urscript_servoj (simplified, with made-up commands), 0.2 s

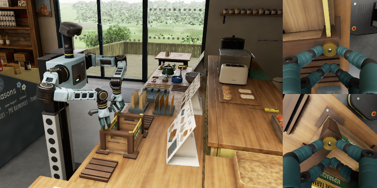R joints 88 73 -101 120 -98 74 102, 415 -277 953, 7 6 -100, -59 81 0, 20, tips 19 -18 130, 19 18 131, -19 7 130, -19 -5 130. L joints 91 12 -104 96 -91 81 -103, 407 -9 951, 0 8 -100, -99 13 1, 21, tips 19 18 130, 19 -19 131, -19 -6 131, -19 6 131. Torso joints 754. Base. Camera 949 -1544 1676, -22 91 -35, 97 24 0
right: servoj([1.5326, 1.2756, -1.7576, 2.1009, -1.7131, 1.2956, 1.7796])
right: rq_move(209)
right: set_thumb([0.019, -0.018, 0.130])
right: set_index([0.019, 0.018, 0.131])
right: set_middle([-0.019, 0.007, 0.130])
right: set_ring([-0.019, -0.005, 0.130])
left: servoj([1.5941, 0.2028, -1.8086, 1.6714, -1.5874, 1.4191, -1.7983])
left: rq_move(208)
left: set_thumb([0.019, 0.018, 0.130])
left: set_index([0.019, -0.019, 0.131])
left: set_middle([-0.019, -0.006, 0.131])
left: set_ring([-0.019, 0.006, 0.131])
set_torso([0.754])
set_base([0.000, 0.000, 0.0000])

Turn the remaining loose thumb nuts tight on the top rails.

right: servoj([1.5324, 1.2759, -1.7579, 2.0988, -1.7125, 1.2949, 1.7769])
right: rq_move(255)
right: set_thumb([0.019, 0.005, 0.120])
right: set_index([0.019, -0.017, 0.110])
right: set_middle([-0.019, -0.025, 0.108])
right: set_ring([-0.019, 0.027, 0.107])
left: servoj([1.5937, 0.2009, -1.8084, 1.6686, -1.5868, 1.4195, -1.7995])
left: rq_move(241)
left: set_thumb([0.019, 0.014, 0.129])
left: set_index([0.019, -0.010, 0.128])
left: set_middle([-0.019, 0.004, 0.126])
left: set_ring([-0.019, -0.004, 0.126])
set_base([0.000, 0.000, 0.0003])
